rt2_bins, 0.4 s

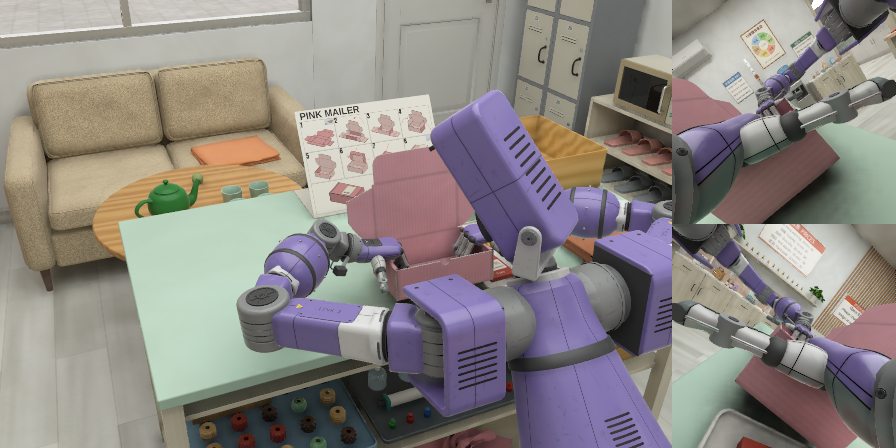R 478 -98 858, 4 47 -88, 8 88 47, 14, tips 122 1 31, 19 31 94, 3 29 97, -9 34 97. L 494 56 859, -5 -46 -88, 8 88 -47, 12, tips 122 -2 32, 19 -32 96, 8 -27 105, -10 -34 97. Base. Camera -592 643 1679, 81 -32 -48, -37 -93 -1

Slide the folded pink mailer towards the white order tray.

0 128 128 128 128 128 128 219 128 128 128 128 128 128 128 128 128 128 128 128 128 128 128 128 128 128 229 128 128 128 128 129 127 128 128 128 128 128 128 127 129 128
